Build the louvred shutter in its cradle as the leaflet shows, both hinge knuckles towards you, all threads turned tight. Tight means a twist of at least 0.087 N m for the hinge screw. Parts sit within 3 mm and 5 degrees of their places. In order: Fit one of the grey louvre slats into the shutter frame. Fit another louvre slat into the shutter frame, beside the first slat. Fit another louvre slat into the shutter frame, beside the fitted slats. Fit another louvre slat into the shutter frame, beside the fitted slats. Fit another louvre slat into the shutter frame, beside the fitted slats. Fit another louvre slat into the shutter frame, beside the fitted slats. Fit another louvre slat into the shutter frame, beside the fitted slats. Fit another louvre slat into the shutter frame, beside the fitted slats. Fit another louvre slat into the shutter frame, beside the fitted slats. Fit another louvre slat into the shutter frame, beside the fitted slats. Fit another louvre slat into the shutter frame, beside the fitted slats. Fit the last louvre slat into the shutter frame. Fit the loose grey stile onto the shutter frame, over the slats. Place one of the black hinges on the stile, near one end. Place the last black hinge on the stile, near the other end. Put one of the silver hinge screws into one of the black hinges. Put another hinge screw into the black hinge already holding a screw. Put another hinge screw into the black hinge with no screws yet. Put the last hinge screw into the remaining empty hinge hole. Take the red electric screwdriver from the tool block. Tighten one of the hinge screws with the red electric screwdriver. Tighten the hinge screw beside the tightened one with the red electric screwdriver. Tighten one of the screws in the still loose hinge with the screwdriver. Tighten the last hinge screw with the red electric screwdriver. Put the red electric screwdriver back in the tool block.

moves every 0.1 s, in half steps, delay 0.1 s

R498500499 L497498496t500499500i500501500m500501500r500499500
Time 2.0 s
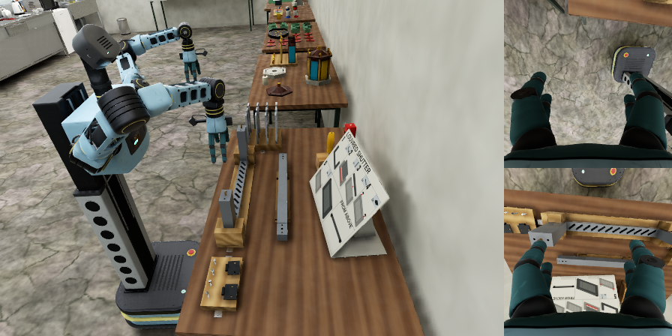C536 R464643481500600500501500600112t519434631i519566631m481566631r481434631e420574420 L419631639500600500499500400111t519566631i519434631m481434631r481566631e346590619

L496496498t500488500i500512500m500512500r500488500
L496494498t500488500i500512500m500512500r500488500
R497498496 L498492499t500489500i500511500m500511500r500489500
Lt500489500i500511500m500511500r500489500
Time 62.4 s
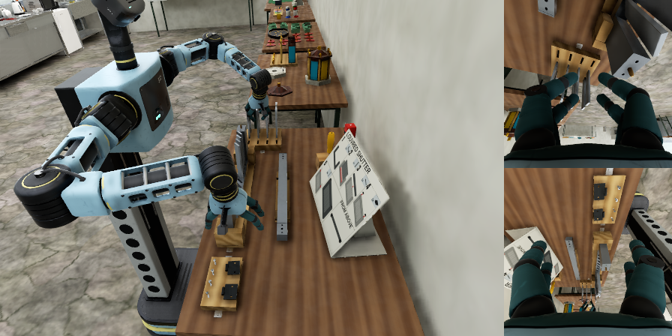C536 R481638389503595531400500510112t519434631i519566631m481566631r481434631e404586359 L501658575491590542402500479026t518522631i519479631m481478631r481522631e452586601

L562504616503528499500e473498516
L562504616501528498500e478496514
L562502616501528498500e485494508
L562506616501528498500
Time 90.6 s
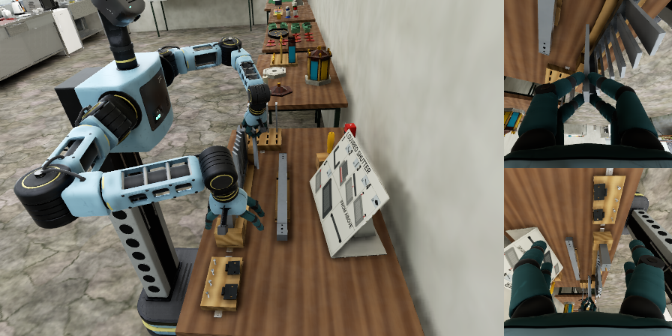C536 R481638389503595531400500510112t519434631i519566631m481566631r481434631e404586359 L493655527485589542406501465002t519507631i519488632m481489631r481508631e475586573

L483502365498480499500
L481502364498480499500
L478502370498480499500e509512384
L472502387498482499500
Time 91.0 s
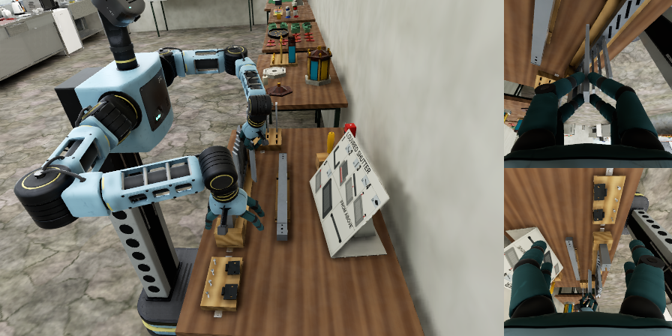C536 R481638389503595531400500510112t519434631i519566631m481566631r481434631e404586359 L490655503480589540411500454002t519507631i519488632m481489631r481508631e481590553

L461504415496486498500
L444506473491490496500
L431508533488496492500
L423508583486498489500
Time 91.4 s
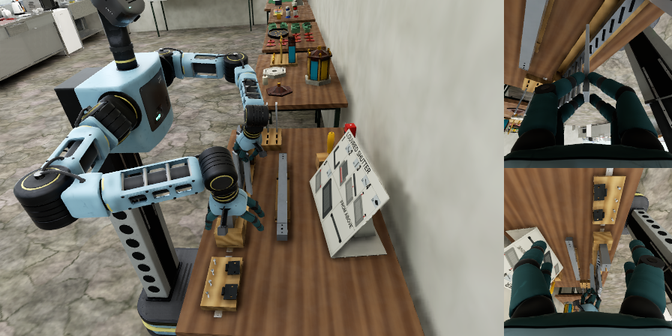C536 R481639389503595531400500510112t519434631i519566631m481566631r481434631e404586359 L484656487477590537416501447002t519507631i519488632m481489631r481508631e481592541

L418506605484500488500
L424506603486500489500
L434508590488500492500
L462518560493500497500
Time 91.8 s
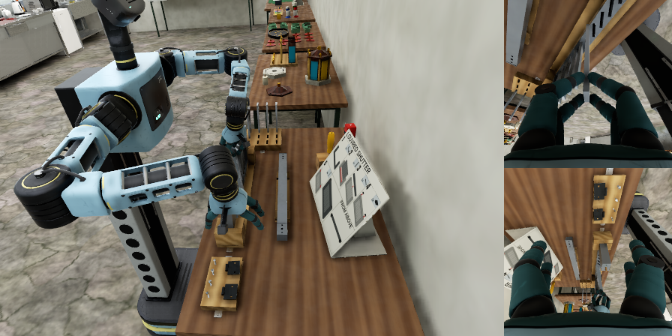C536 R481638389503595531400500510112t519434631i519566631m481566631r481434631e404586359 L471658502484594529416502446002t519507631i519488632m481489631r481508631e479591561

L488528530
L502524510
L505514503
L501504503
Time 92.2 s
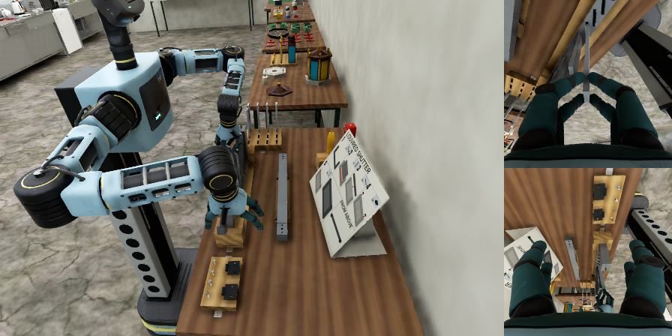C536 R481638389503595531400500510112t519434631i519566631m481566631r481434631e404586359 L467661509486596526416502446002t519507631i519488632m481489631r481508631e476593570

hold
hold
Lt500488494m500520490
hold
